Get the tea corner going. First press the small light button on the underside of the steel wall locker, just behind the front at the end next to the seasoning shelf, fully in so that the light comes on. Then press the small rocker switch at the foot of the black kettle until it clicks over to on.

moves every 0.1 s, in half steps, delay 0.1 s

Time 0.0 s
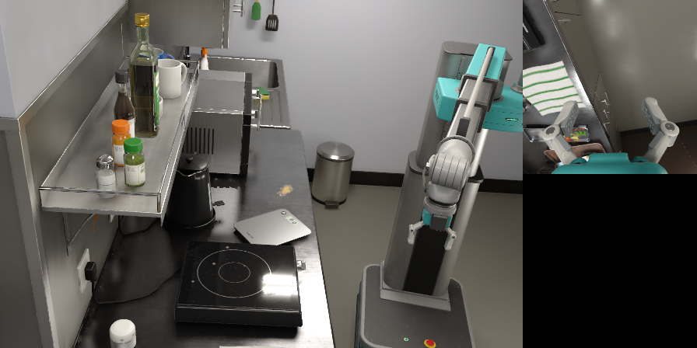C529 R604677503500600501598500480070e615629526

hold
R500504500
R500514500e500514500
R500528500e500528500
R500540500e500538500
R500552500e500544500
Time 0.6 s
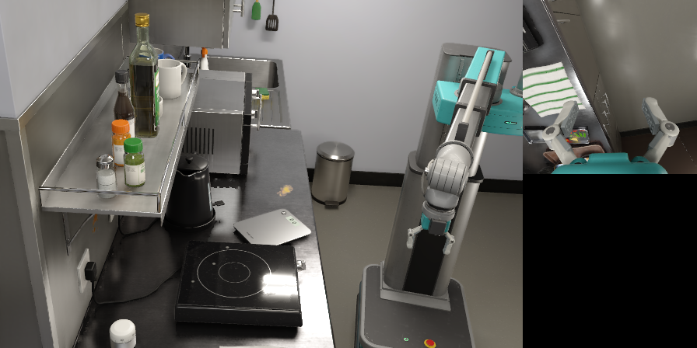C529 R604683503500600501598500480070e615634526

R500556500e500544500
R500556500e500544500
R500558500e500544500
R500556500e500544500
R500556500e500544500
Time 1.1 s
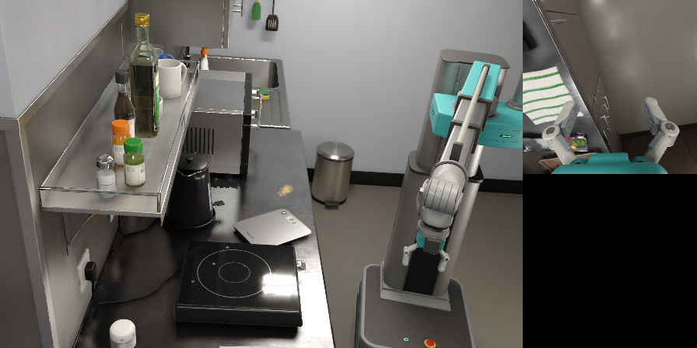C529 R604694503500600501598500480070e615644525

R500556500e500544500
R500556502e500544500
R500556502e500544500
R500552500e500544500
R500542500e500542500
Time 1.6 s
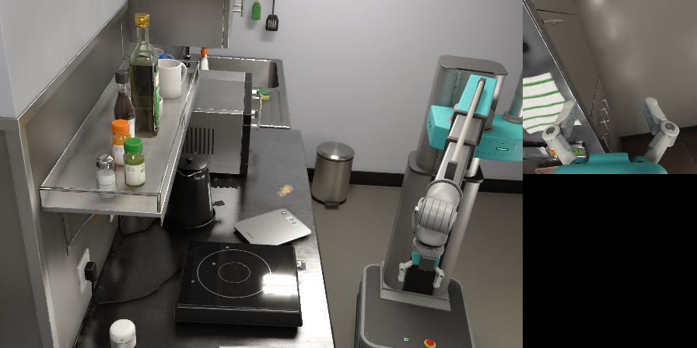C529 R604707504500600501598500480070e615657526

R502526500e500526500
hold
hold
hold
hold
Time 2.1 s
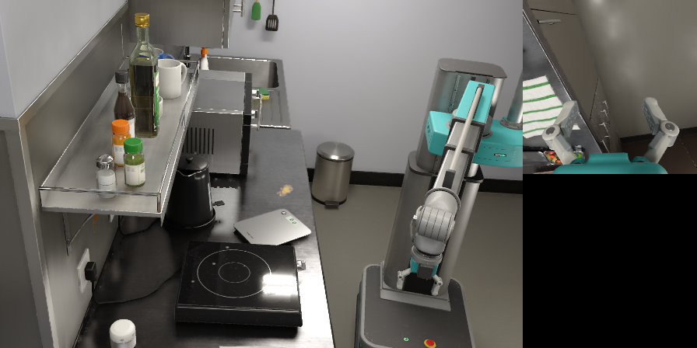C529 R604711503500600501598500480070e615663526

R487500517494506502460
R470498538488510503460
R455496566480516505460
R444494579474522507460
R437492587474524509460
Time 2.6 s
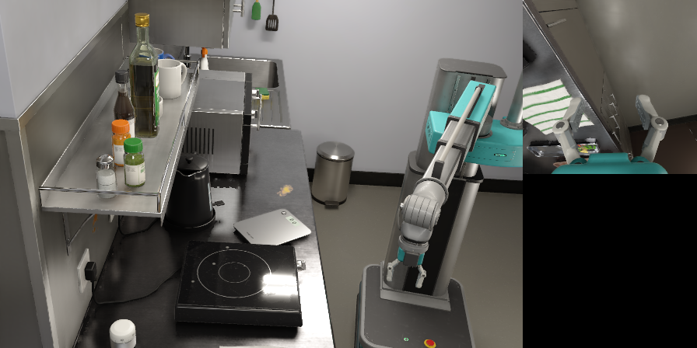C529 R595711516496599487595500468049e610663544

R435490587473522511460
R436488585475522511460
R436486585475522513500
R436482583475522513500
R436480585477522515500
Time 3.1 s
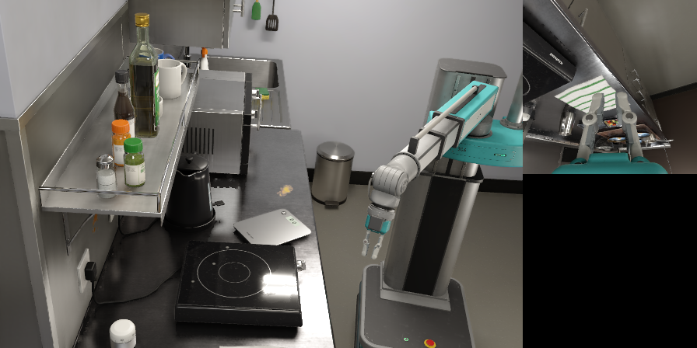C529 R577707539480592466586500449003e602663576

R438480585479522515500
R438478583479520515500
R436476583479520517500
R436474585481520517500
R438472585481520517500
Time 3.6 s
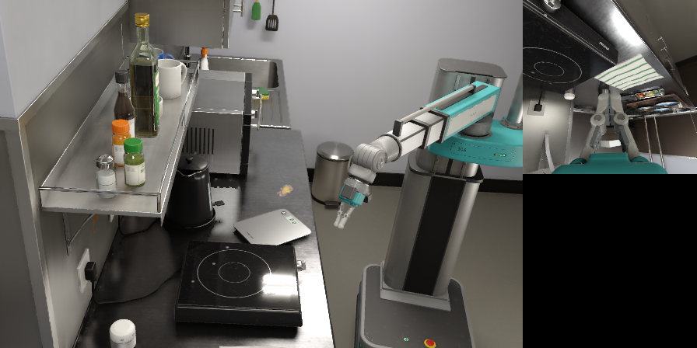C529 R560702563460580455575500434000e598663602

R440472585481520517500
R442470585483520519500
R442468585485520519500
R442468585485520519500
R442466585485518519500
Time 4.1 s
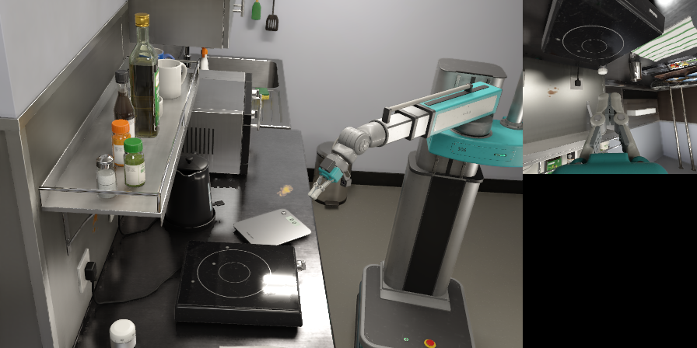C529 R544694586439563452561499421000e594663624

R441466587487518521500
R443466587487518521500
R445464587487518521500
R445464587489518521500
R446462585489518521500
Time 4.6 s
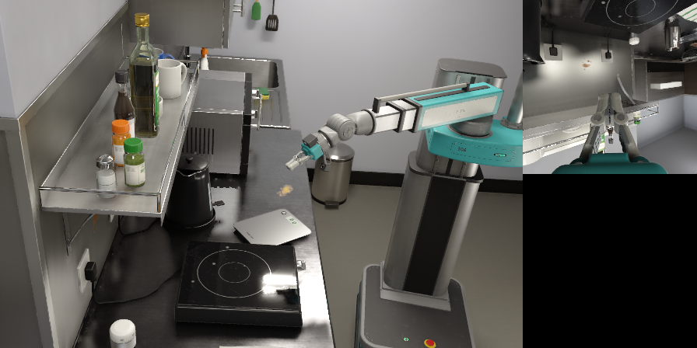C529 R529684610421544457548500412000e589663643

R445462587489516521500
R447462589491516522500
R449462589491516522500
R449460587491516522500
R449460587493516522500
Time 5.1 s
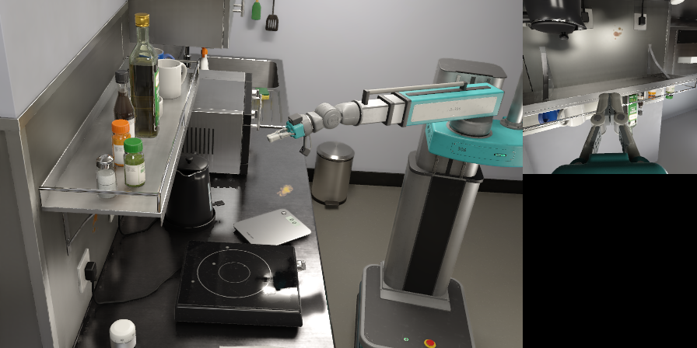C529 R515674635409523466535500406000e583663659

R449462589493516522500
R451460590493516522500
R451460592495516522500
R451462594495516522500
R451462594495514522500
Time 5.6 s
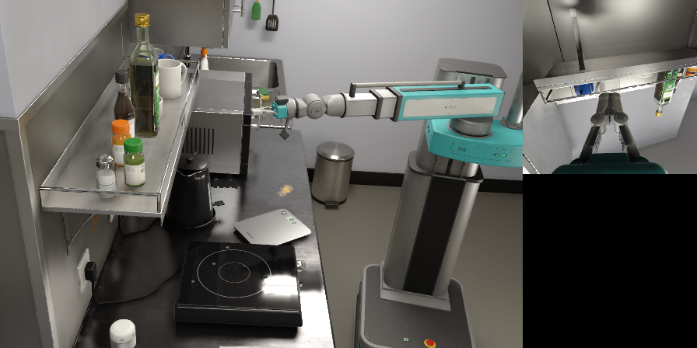C529 R501664659402503479521500402000e574663674

R453462596497514522500
R453462596497514522500
R453462598497514522500
R455464596497514520500
R457466594499514520500
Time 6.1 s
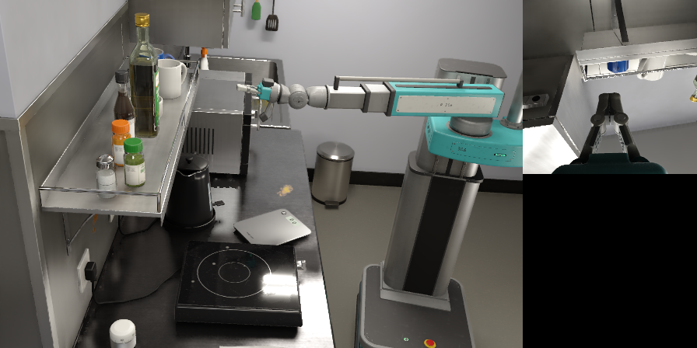C529 R489654685402483492509500400000e562663690

R457464594499514520500
R457466592499514520500
R466474574499512516500
R477482553499508512500
R489488527
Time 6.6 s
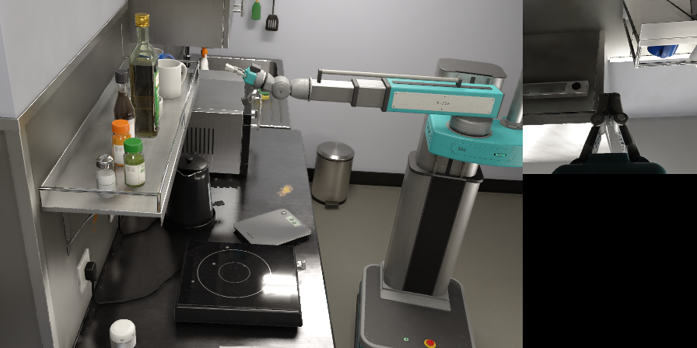C529 R479647706406467502498500400000e550663705

hold
hold
hold
R489500509500502500500
R477500519
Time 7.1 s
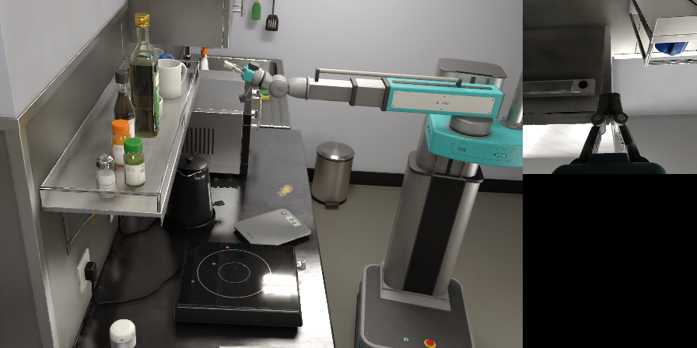C529 R478646708406466503497500400000e549663706

R464498530500504502500
R458494538500506504500
R456490540500506506500
R458486536500504508500
R469482526501502510500
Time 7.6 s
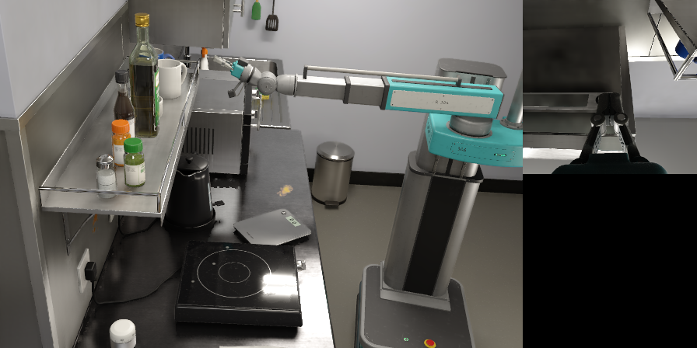C529 R467644717408462507493500400000e537663712

R481480517501502512500
R494478508501502514500
R498480500501500512500
R500484500499500510500
R500486500500500508500
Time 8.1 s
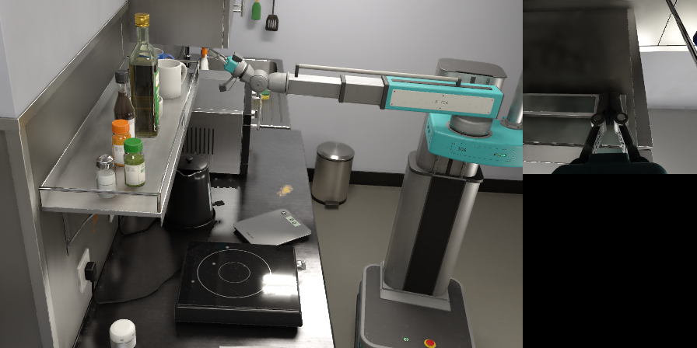C529 R465639720412452507492500400000e532663714

R500490500500500506500
hold
hold
R500504496500500494500
R500518492501498486500
R501536476499496476500
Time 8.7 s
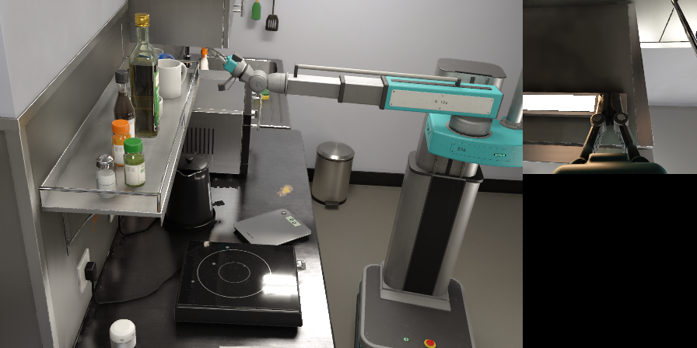C529 R465640719412454507492500400000e533662714

R504552460498496468500
R511558444498494464500
R515560435500492464500
R516562429500492464500
R516562425500490464500
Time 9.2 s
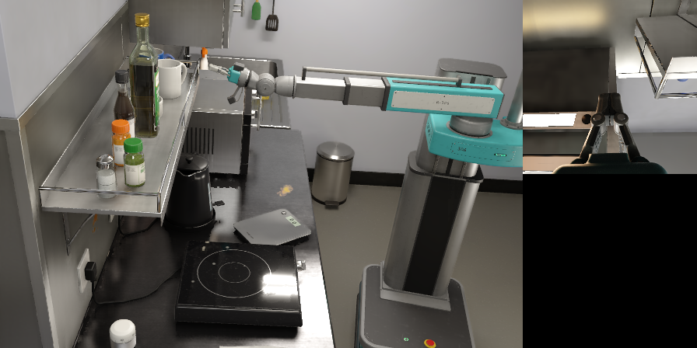C529 R467654706402482502498500400000e541663703

R518562423500490464500
R520562425502490464500
R520562425502490464500
R520560427502490464500
R520560431504492464500
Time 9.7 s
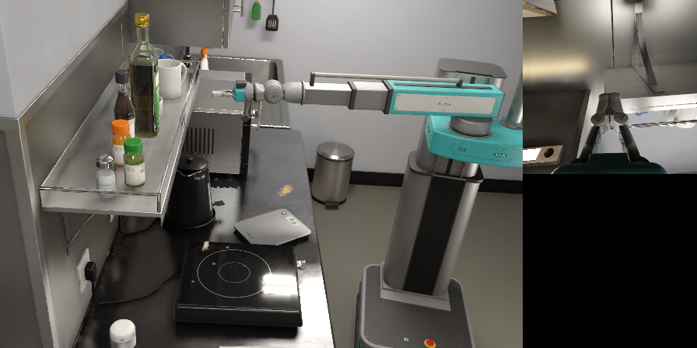C529 R472670686401516493507500400000e545663689

R519560435504492464500
R519558441504492464500
R519558443504490464500
R519556447506492464500
R519554445506492464500
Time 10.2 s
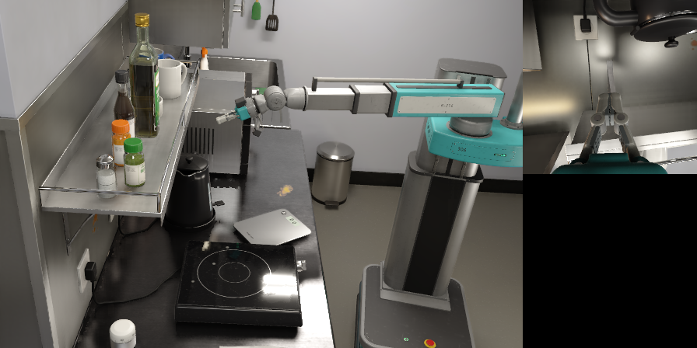C529 R477686669413548487514500401000e544663677

R519550447506492464500
R519546449506492464500
R514538457506494470500
R510526468505496480500
R507512482503498490500
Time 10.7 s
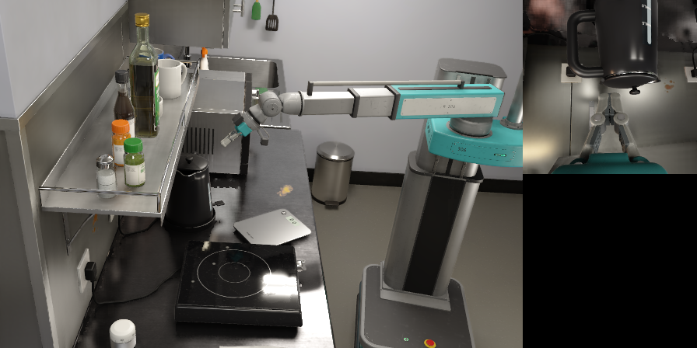C529 R482698656432572486520500402000e539663667

hold
hold
hold
hold
R500506500
R500516500e498516502
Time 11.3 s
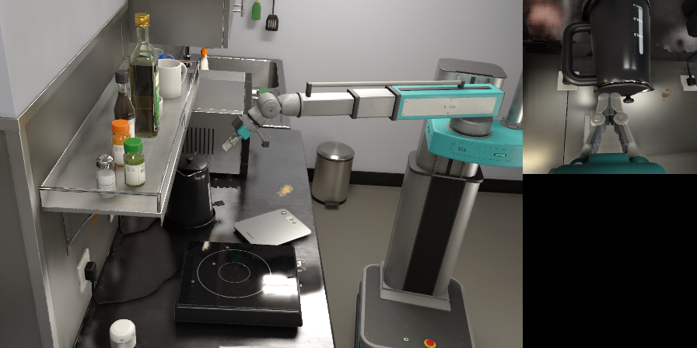C529 R482699654434574486521500402000e539663666

R500528500e498528502
R500540500e498538500
R500550500e496544500
R500558500e492544500
R500556500e494544500
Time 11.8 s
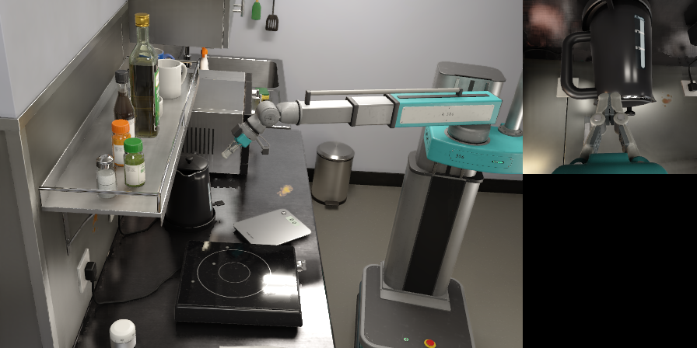C529 R482707654434574486521500402000e539671666

R500554500e496544500
R500552500e498544500
R500552500e498544500
R500554500e498544500
R500552500e498544500
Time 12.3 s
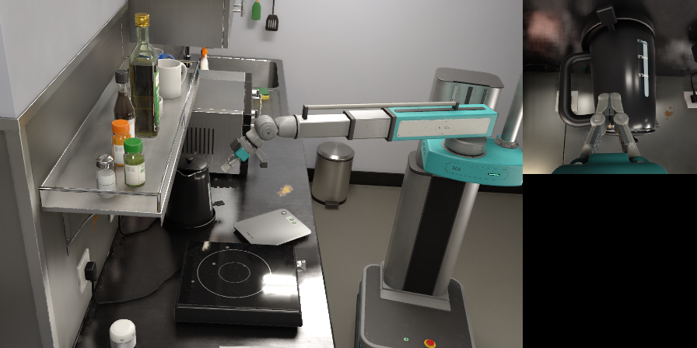C529 R482720654435575486521500402000e539683666

R500552500e498544500
R500554500e498544500
R500552500e498544500
R500552500e498544500
R500550500e500544500
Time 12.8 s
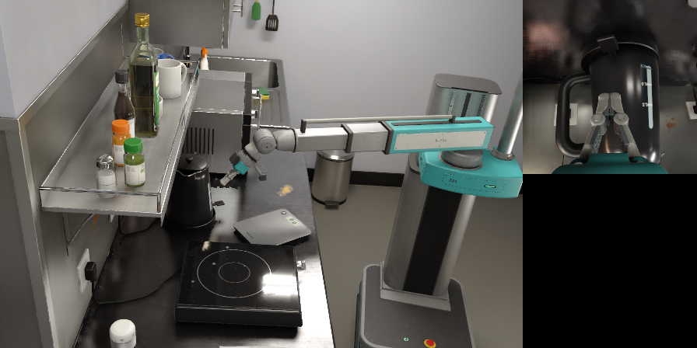C529 R482733654435575486521500402000e538696666

R500550500e500544500
R500544500e502544502
R500534500e504538502
R500520500e502522502
hold
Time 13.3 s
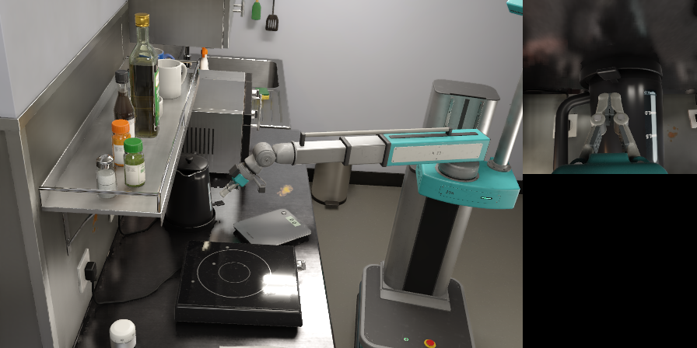C529 R482744654434574486521500402000e539708666

hold
R494504498500500494500
R486510497503498490500
R484514497505498486500
R490516497505500484500
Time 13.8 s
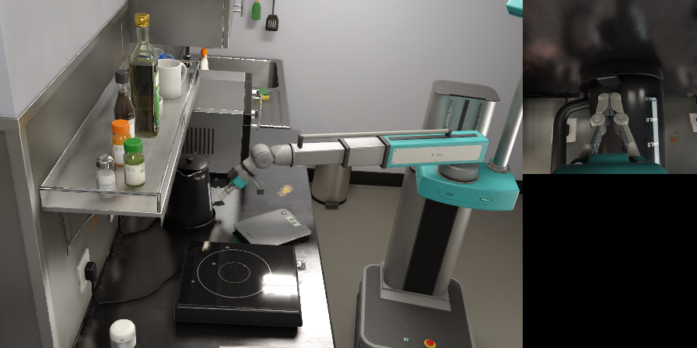C529 R481746654436576486521500402000e536709666

R494518498503500484500
R496516498503500484500
R498514500503500484500
R498512500503500486500
hold
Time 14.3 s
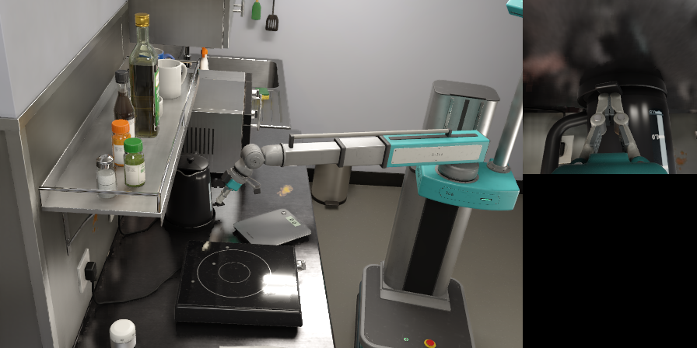C529 R479750654449585489522500402000e528708664

R500504500
R502500500
hold
hold
hold
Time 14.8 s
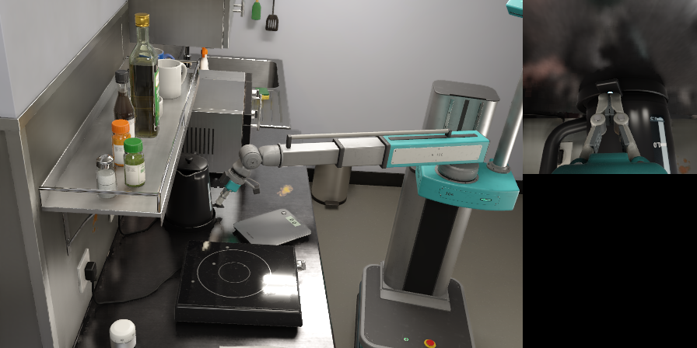C529 R479751654451587489522500402000e527709664

hold
R502494500500500506500
R506486502497500512540
R518478505495500520540
R530472510495500526540
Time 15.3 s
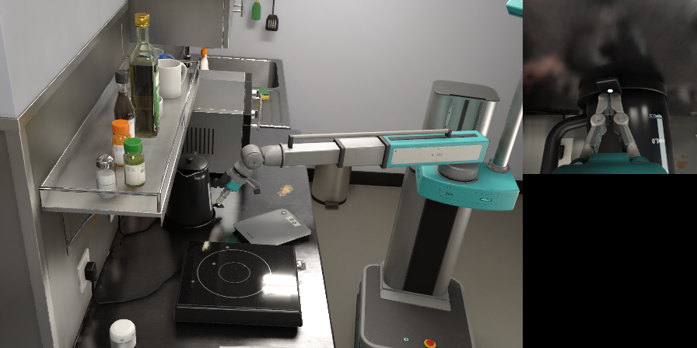C529 R480749654446583488522500402000e533708665

R551474515495500526540
R567476519495502522540
R575484522497502514540
R573490522498500506540
R559496517498500502537
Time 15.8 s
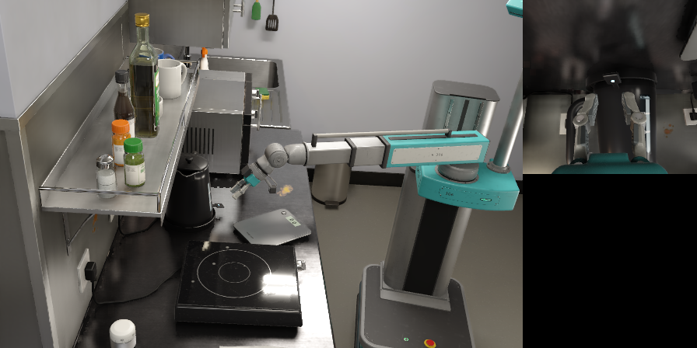C529 R496744658431571486521500402037e556709671

R541498512500500502500
R522500505
hold
hold
hold
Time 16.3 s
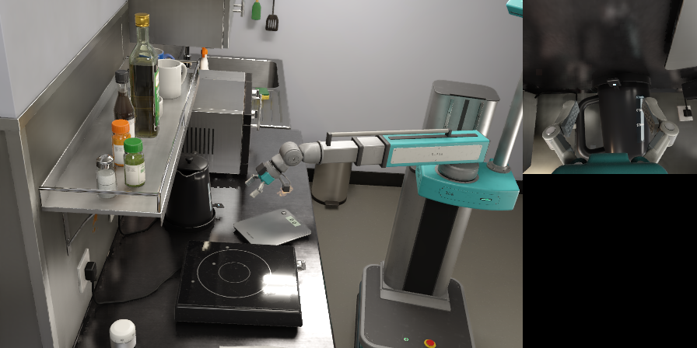C529 R504743661431571485521500402070e562708673

hold
hold
hold
hold
hold
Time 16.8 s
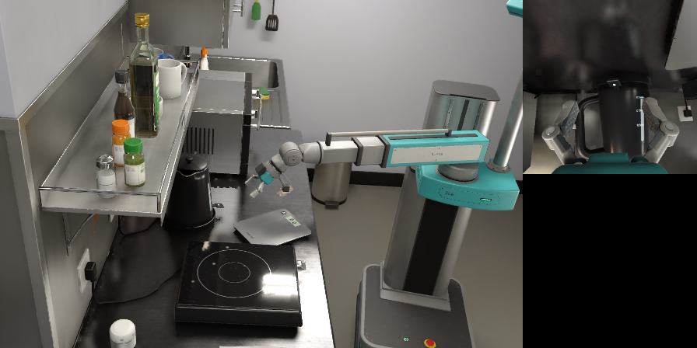C529 R504743661431571485521500402070e562708673

hold
hold
hold
hold
hold
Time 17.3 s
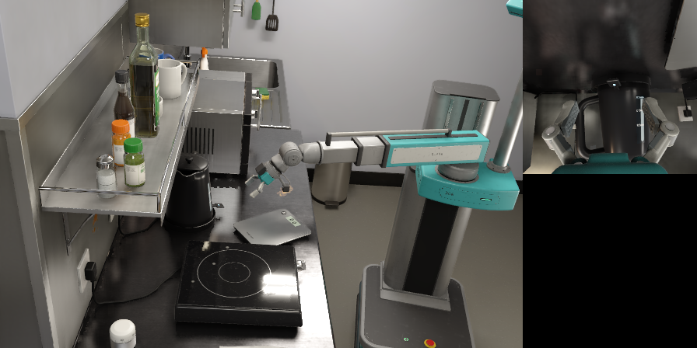C529 R504743661431571485521500402070e562708673

done
